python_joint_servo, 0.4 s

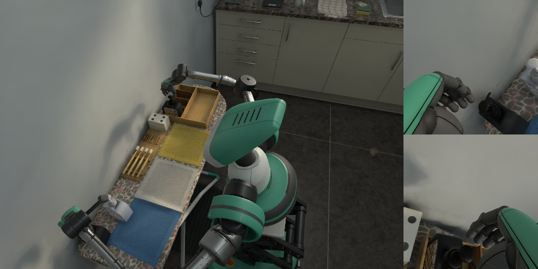R joints 91 75 -61 95 -116 78 -140, 595 -443 939, 0 0 -100, 93 -37 0, 50, tips 15 15 124, 21 79 125, 4 79 125, -12 80 121, -27 82 109. L joints 102 68 -63 91 88 -76 1, 601 349 996, 1 0 -100, -94 34 -1, 54, tips 15 -12 125, 21 -81 125, 4 -81 125, -12 -82 122, -28 -84 109. Torso joints 147. Base. Camera 48 550 1903, 23 -61 -76, -95 -30 -5
right.servo_j([1.590, 1.303, -1.058, 1.665, -2.024, 1.359, -2.437])
right.gripper.move(0.050)
right.move_thumb(0.015, 0.015, 0.124)
right.move_index(0.021, 0.079, 0.125)
right.move_middle(0.004, 0.079, 0.125)
right.move_ring(-0.012, 0.080, 0.121)
right.move_little(-0.027, 0.082, 0.109)
left.servo_j([1.774, 1.193, -1.106, 1.582, 1.531, -1.330, 0.025])
left.gripper.move(0.054)
left.move_thumb(0.015, -0.012, 0.125)
left.move_index(0.021, -0.081, 0.125)
left.move_middle(0.004, -0.081, 0.125)
left.move_ring(-0.012, -0.082, 0.122)
left.move_little(-0.028, -0.084, 0.109)
torso.move(0.147)
base.move(0.000, 0.000, 0.000)

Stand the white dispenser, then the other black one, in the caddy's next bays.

right.servo_j([1.638, 1.277, -1.030, 1.660, -2.017, 1.437, -2.448])
right.gripper.move(0.051)
right.move_thumb(0.015, 0.014, 0.124)
right.move_index(0.021, 0.080, 0.125)
right.move_middle(0.004, 0.080, 0.125)
left.move_index(0.021, -0.082, 0.125)
left.move_ring(-0.012, -0.082, 0.121)
left.move_little(-0.028, -0.083, 0.109)
